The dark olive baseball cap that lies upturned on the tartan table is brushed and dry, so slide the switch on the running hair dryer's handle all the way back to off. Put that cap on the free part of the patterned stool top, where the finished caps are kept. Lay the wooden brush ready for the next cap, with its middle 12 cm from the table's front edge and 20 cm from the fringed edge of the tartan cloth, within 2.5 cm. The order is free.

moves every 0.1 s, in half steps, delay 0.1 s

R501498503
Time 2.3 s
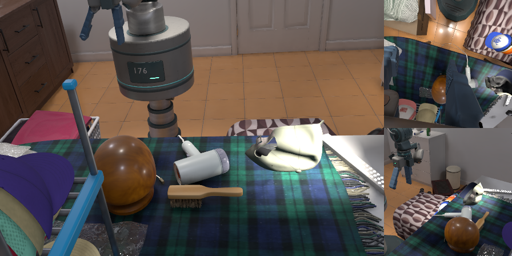C531 R439588521500600499599500488090e444479605

R509500500499500502500
R521504496498502505500
R547512492496504514500
R574522487491508520496
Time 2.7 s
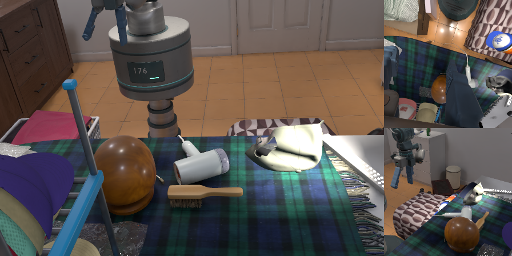C531 R442589520497600498599502487090e444479605

R595528478488510523500
R603530475484510521500
R605528474479510519500
R605528476474510515497
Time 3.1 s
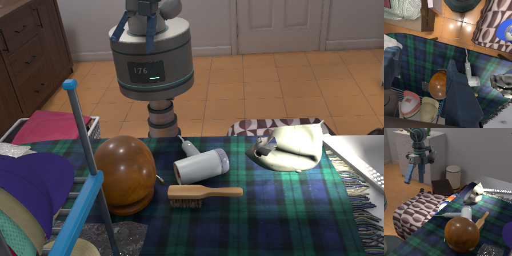C531 R462595515481598490596517480086e454481600

R607528475472510509500
R608528473469510506500
R608530473467510501500
R607528475467510494496
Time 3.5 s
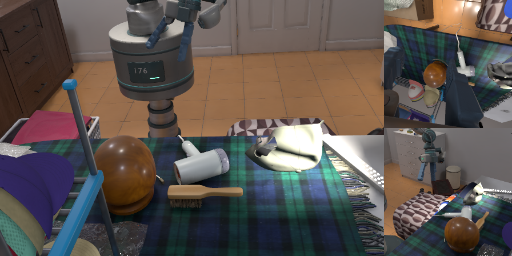C531 R485602509472592473593519469083e467485596

R605528474467512490500
R608528473467512485500
R611528472467510481500
R610528474468510477497
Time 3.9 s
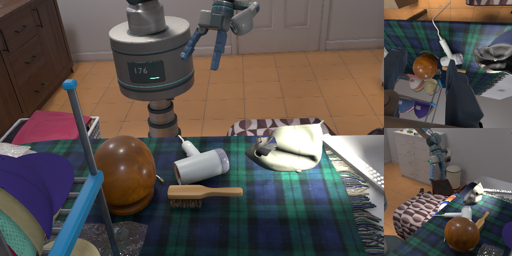C531 R508608503475586455591504458079e480491593

R608528473473510473500
R608528473474510469497
R608528473477506472500
R609528476484502478496
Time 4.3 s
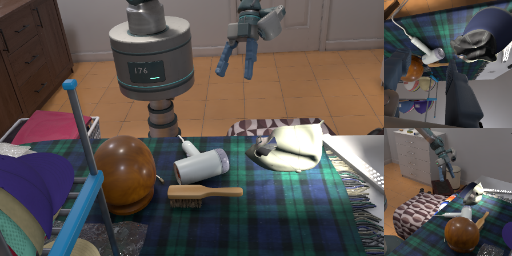C531 R531615498487580441586479453073e491499590

R609528476489498484500
R607528475495496491496
R606528477497494497500
R606528477499492497496
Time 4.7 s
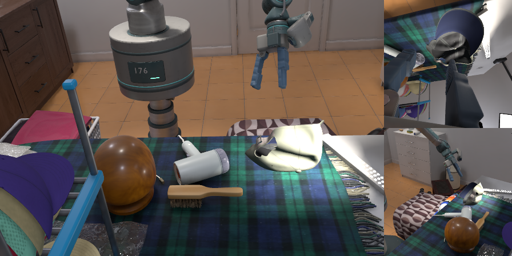C531 R555621493494577436584470455065e503511586

R605528476500490500500
R600528476500490500500
R581522481
R556512487499496497500
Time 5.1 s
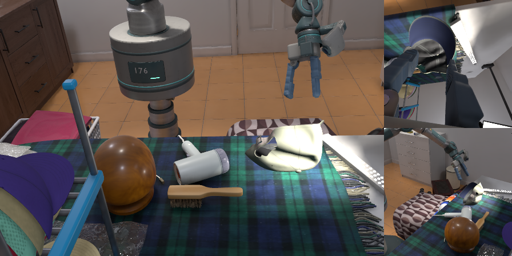C531 R577628488497577436587470460061e514528583

R527502492499496497500
R506498496
hold
hold
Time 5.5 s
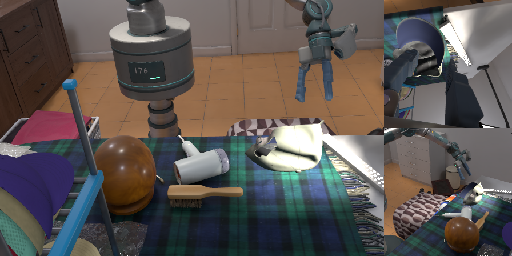C531 R582630486499577436587469462061e518535582

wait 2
R497496503
R496494505
R496492505
R497494503
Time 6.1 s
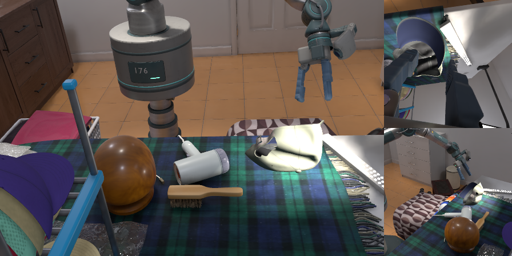C531 R582629487499577436587469462061e518535582

hold
hold
R499508493498502499497
R499524482499502497494
R499548467499502497500
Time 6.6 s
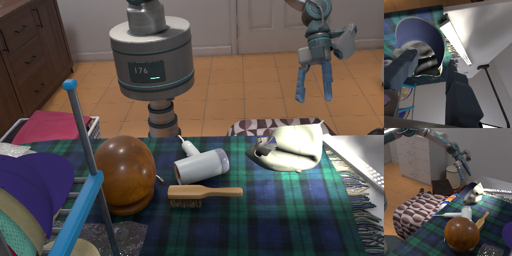C531 R582630486499577436587469462061e518536582

R500560454500502496494
R500562456
R496548463499502497500
R494530478
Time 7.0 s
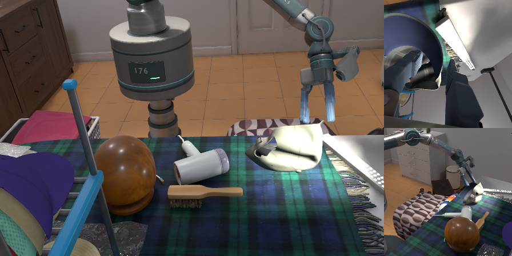C531 R582643476499577436585467460054e519550576

R495516487
R498504495
R497500501
hold
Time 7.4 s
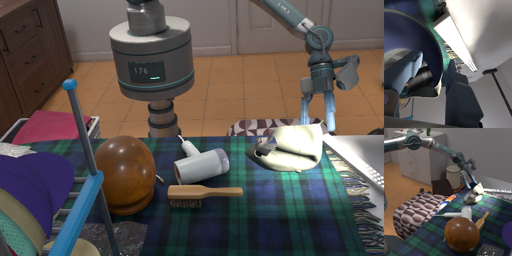C531 R582647473499577436585467459054e519557574

R497496503500498500460
R497496503500500500460
R497496503500500500460
R498496504500500500460
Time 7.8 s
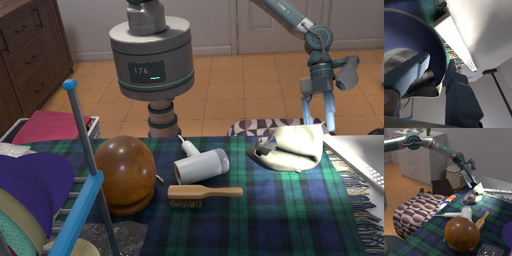C531 R582647473499577436585467459028e519557574

hold
hold
hold
hold
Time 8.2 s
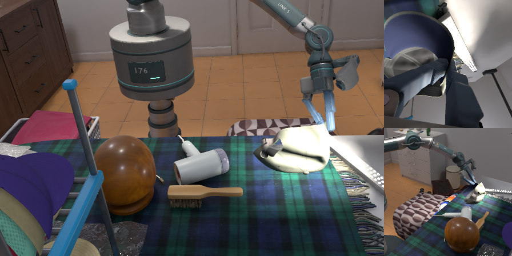C531 R582647474499577436585467459002e519557574

R498486505
R498470510
R496442520
R494418528
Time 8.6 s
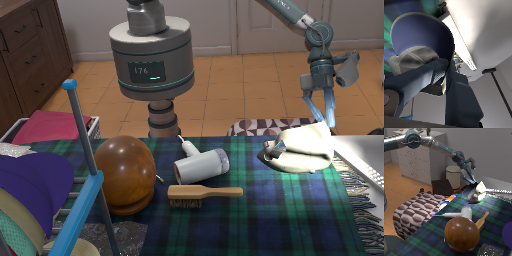C531 R582644475499577436585467460002e519554575

R494400533
R495398535
R494400534
R493410532
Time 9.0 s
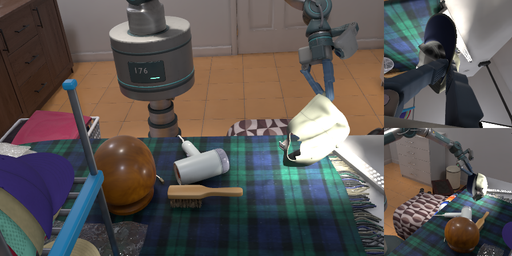C531 R581624481500577436585466460002e516537579

R494432524
R498456514
R499480508
hold
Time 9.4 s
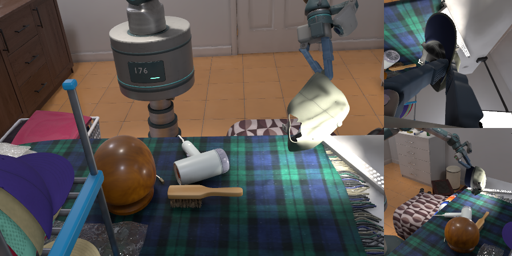C531 R580613485500577436585467460002e514526584

R497496503
hold
hold
hold
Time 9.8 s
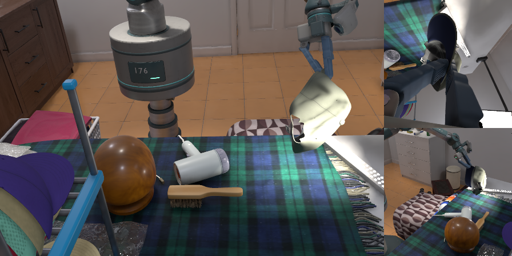C531 R580612485500577436585467460002e514526584

hold
hold
hold
R499496517500498500500
R502496536501496503500
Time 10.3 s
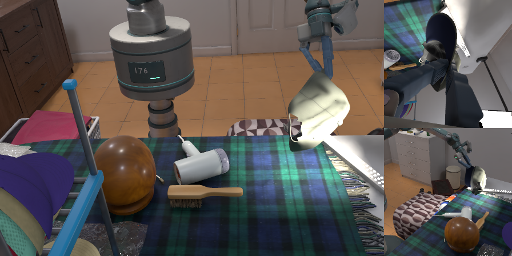C531 R580612485500577436585467460002e514526584

R506496566502494505500
R510496592504492506500
R511498610506490507500
R510498616505490509500
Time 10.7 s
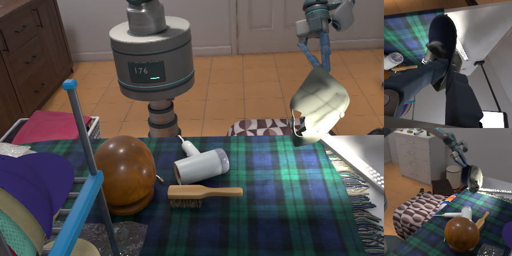C531 R582612497500578437588470463002e514519590

R510500616505488509500
R512500617506488507500
R513502615506488507500
R513506615504486506500
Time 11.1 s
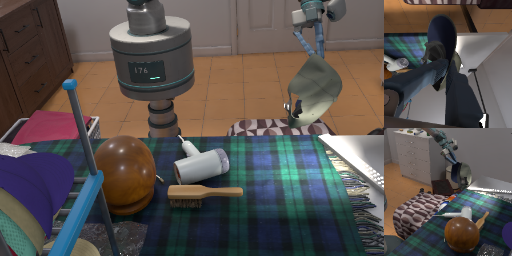C531 R585613520502580440592475470002e514511601

R511510614504486506500
R511514614504486506500
R510522611503486508500
R511530610503484508500
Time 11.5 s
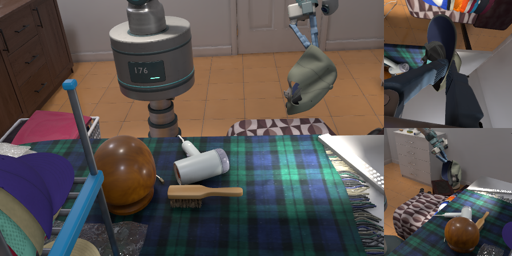C531 R588615544504581442596480479002e515506612

R511538608503484508500
R510544605503484508500
R509550603500484509500
R508554600501484507500
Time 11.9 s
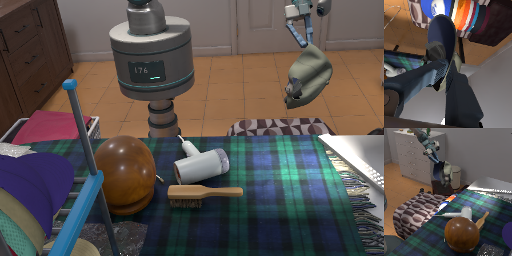C531 R591624566506582444598486490002e519506622

R510558596501486507500
R509562594503486508500
R510566592501486507500
R509568589501486507500
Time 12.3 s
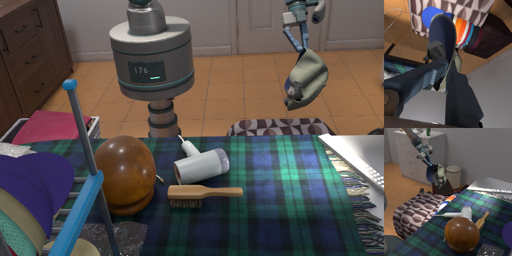C531 R593636586507583445600492500002e526512631

R507572584501486507500
R507578579499486506500
R506582575500488504500
R505586572500488504500
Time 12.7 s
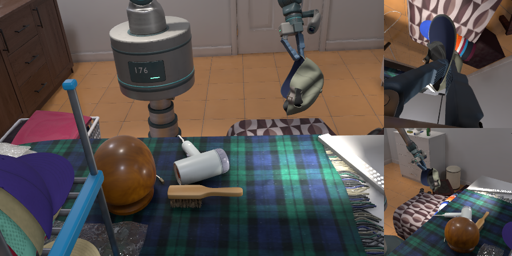C531 R596652604508583446599497510002e533522641

R507590564500490504500
R505594559498490504500
R505596553499492502500
R502598549500492500500
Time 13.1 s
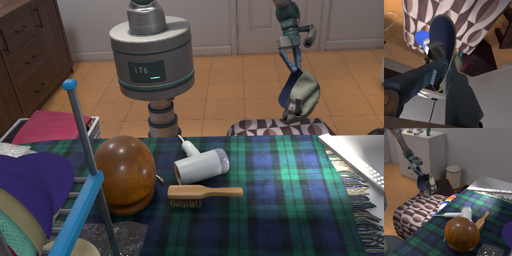C531 R597671618508583446599501517002e541537649

R503602543501492498500
R503604538
R503604532501496498500
R503602528501496498500
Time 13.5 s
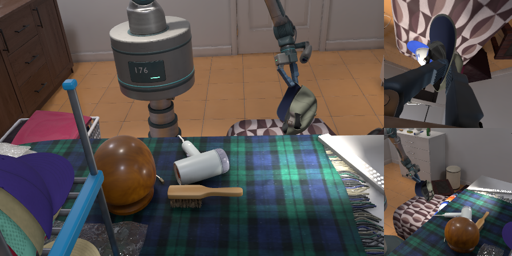C531 R598693627511583446598501521002e545556656

R501598518
R500594511
R499586506501498498500
R498578504
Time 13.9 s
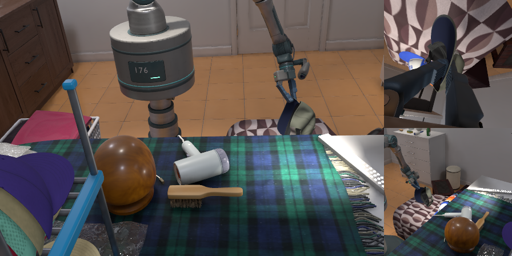C531 R599715632511583446598501522002e546577659

R500564500
R498552499
R498536499
R498522499501500498538
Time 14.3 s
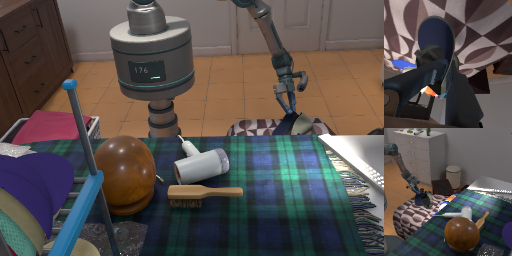C531 R599729632512583446597501523002e544593659

R498508499
hold
hold
hold
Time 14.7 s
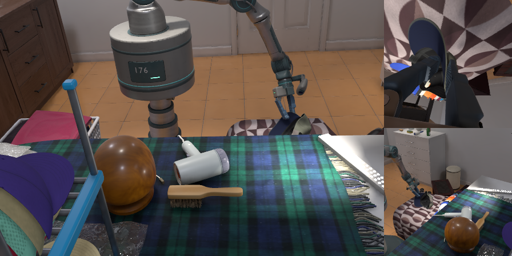C531 R599732632512583446597500523031e544596659

hold
hold
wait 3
R501498498
hold
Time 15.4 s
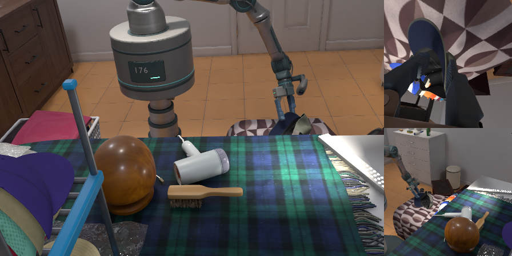C531 R599732632512583446597500523040e544596659

R499498497
hold
hold
R498486505
R496472514
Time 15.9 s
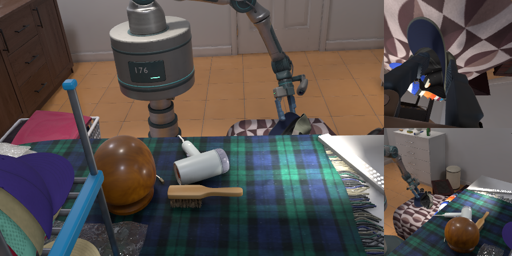C531 R599732632512583446597500523040e544597659

R498450519
R496432514500502500497
R500416489500504500500
R504408462501506503496
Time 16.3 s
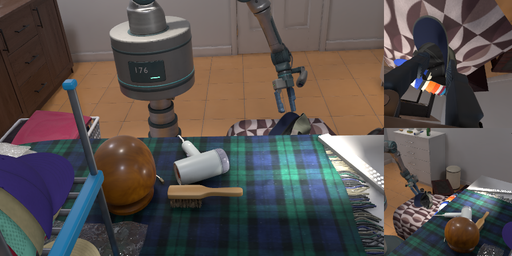C531 R599722635513583446598499522040e545587661

R504406441501508503500
R502406431502510501500
R498408425500510500500
R499408423500510500496
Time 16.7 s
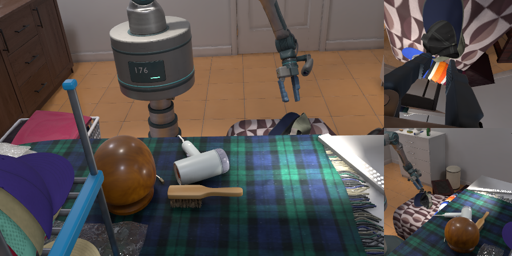C531 R600703623509584447599500517036e547568654

R495412421501512498500
R492414418501512498500
R487418416499512497500
R486420413499512497497
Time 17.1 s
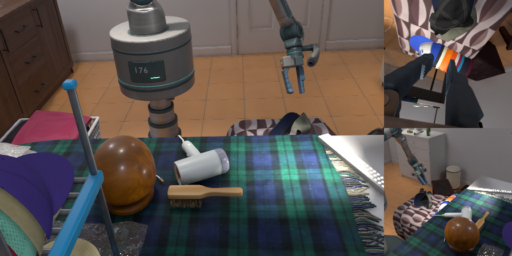C531 R599685606507584447600498510032e545551643

R482424411499512497500
R480426410499514497500
R473430412499514497500
R470430410500514496496
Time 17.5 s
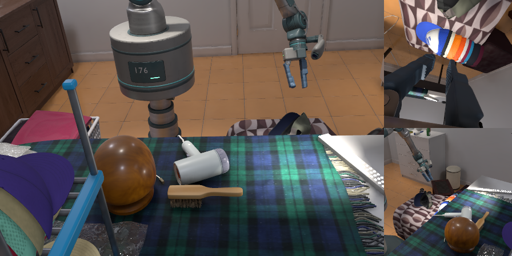C531 R595670587504584446600496500029e540538631

R467432411500512496500
R465434410502512495500
R463440411506514492500
R459442410512514488496
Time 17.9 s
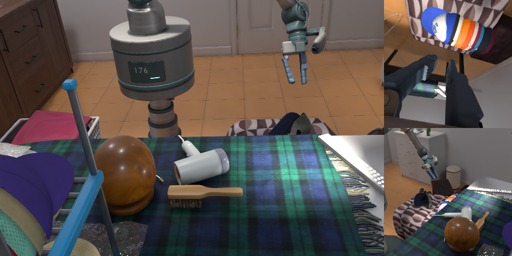C531 R588656568503585448599492491025e533526619

R456446413515512487500
R454446412515512485500
R451452413518512484500
R449458412519512482496
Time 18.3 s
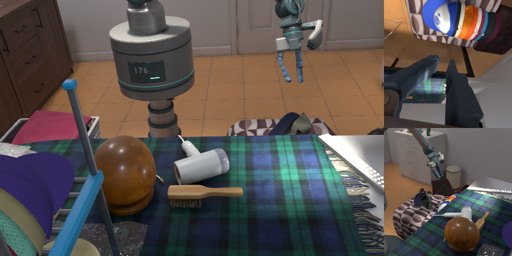C531 R579645549507590457597483481021e521516607

R447466411518512479500
R445472412519510478500
R441478411515510476500
R437484411512510477497
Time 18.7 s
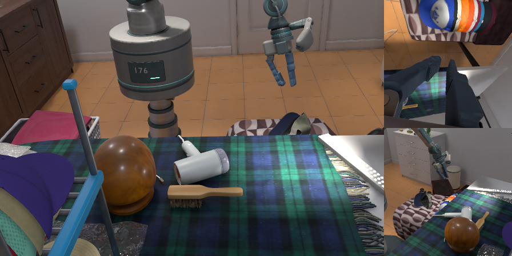C531 R568639530518593468591472471017e508509594

R431488415507512479500
R424490419504512482500
R418492424503512484500
R414492427503512484496
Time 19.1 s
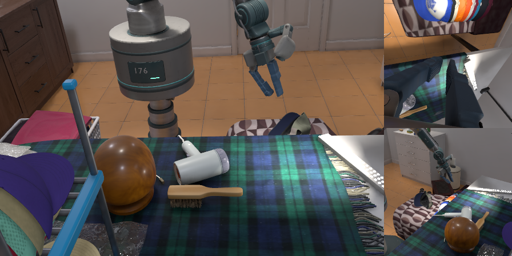C531 R553637512529591471584461461014e496508583

R411494430500512485500
R409494434500512485500
R407494437498512484500
R405494438497512481500
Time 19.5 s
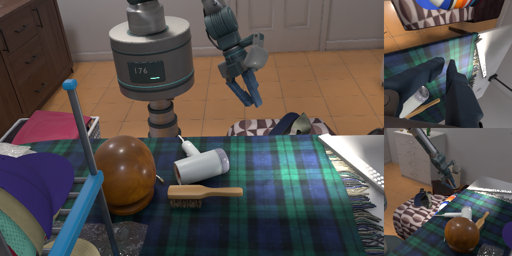C531 R534637497536588469575453454010e483508574

R402494439494514480500
R401496441491514481503
R400500445489514480503
R400506449487514481497
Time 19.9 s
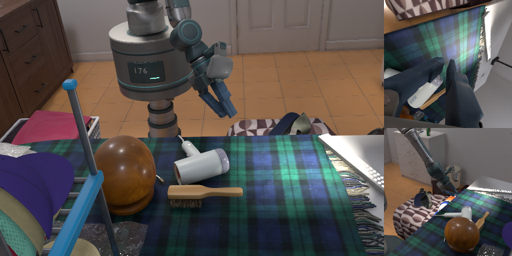C531 R514636484544581461563441449010e470509567

R397516452486516483500
R399524456486516487487
R401532461490514489500
R412534468491512490500
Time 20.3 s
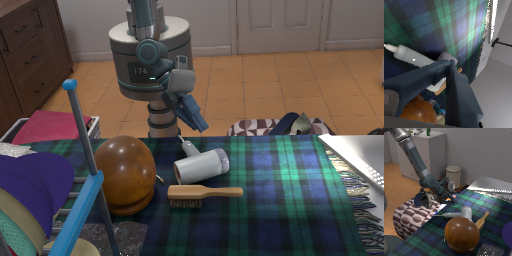C531 R493641474548572450550430449000e456514561

R431528478492510492500
R457518488493508495500
R480506496
hold
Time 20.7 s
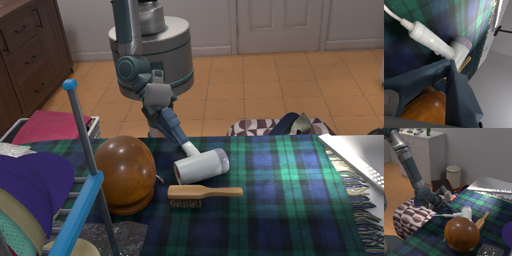C531 R480647470549567444543425449000e448521555

hold
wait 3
R500496504
hold
hold
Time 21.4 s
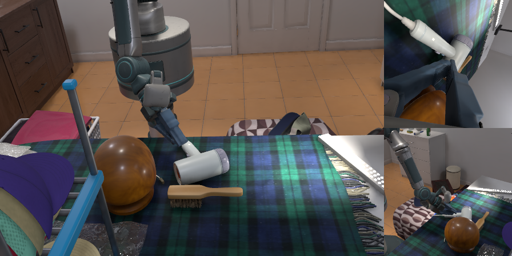C531 R480647470548567443543425449000e447521555

R501498503
hold
R500500500
R500512496
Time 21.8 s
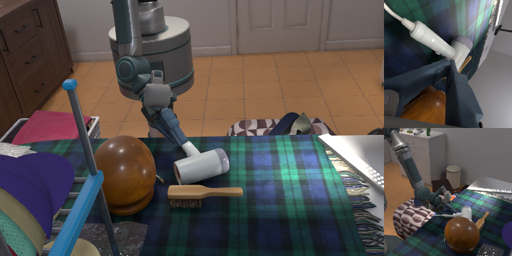C531 R480647470548567443543426449000e447521555

R500526491
R502536490500502500500
R504538491
R504530495
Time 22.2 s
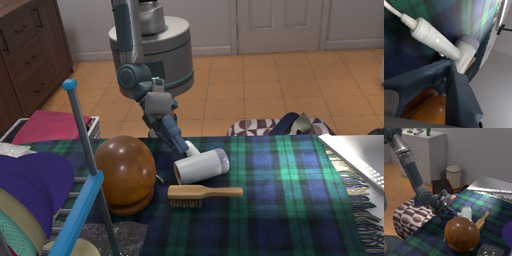C531 R481653468548567443543426449000e448526553

R500522500
R497512507
R494506513
R494504519
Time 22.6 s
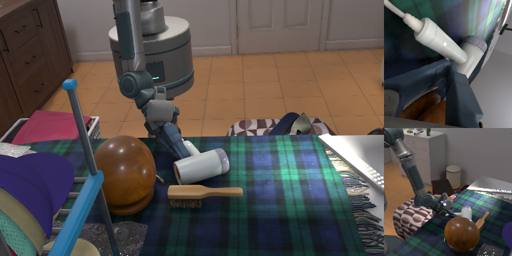C531 R481657468548567443543425449000e448531551

R493504521
R494500519
R495500515
hold
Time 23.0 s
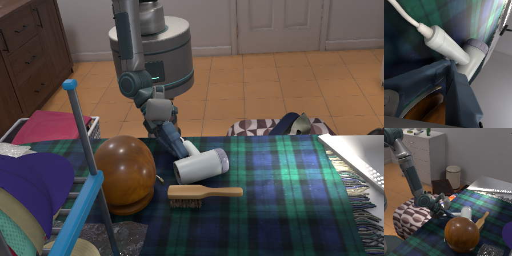C531 R480658471548567443543425449000e447530551

R498500505
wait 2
R497490503
R495480502
R496466500498494504500
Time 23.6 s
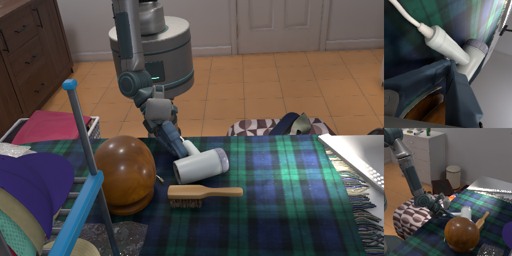C531 R479658472548567443543426449000e447529551

R499458497499488508500
R506454496496480514500
R512460497494474519500
R514468498493470521500
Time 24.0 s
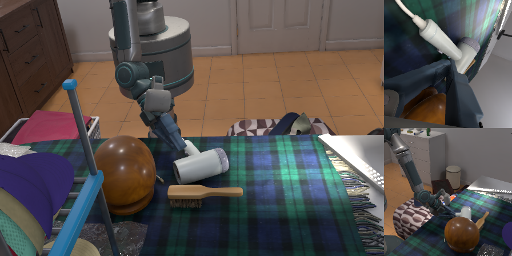C531 R479650471549569446551427453000e447524554

R513472495495468522500
R514472493493468521500
R513474495493468521500
R513478495495468522500
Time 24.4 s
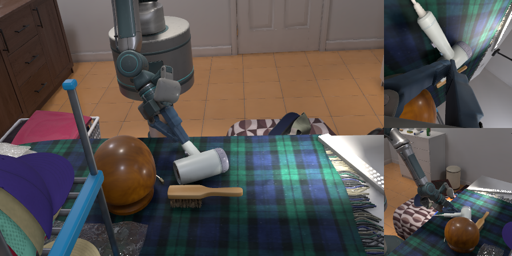C531 R482644469549574453570435470000e448520556

R513480490494468524500
R513482490492468523500
R511484490493468521500
R510484487493468521500
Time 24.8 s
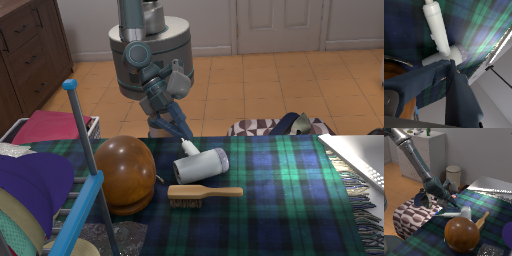C531 R485641467546580461585447491000e451519557

R511486485495468522510
R512488483494468524506
R510490483492468523509
R507492484493468521500
